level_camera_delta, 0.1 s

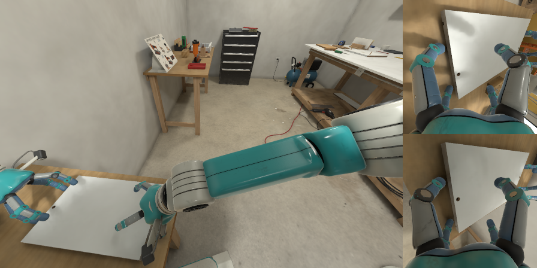R -147 388 126, -61 79 6, -48 -43 76, 110, tips 0 -62 123, 61 0 123, 0 62 123, -61 0 123. L -409 388 154, 60 80 -6, 64 -43 64, 110, tips 0 61 123, 62 0 123, 0 -62 123, -62 0 123. Base. Head -15 42. Camera 427, 0 67 74, 100 0 0

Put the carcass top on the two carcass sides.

R497500501500500500501t500500500i500500500m500500500r499500499 L504499500500500500499t500500500i500500500m500500500r500500500 B500500500 E501500
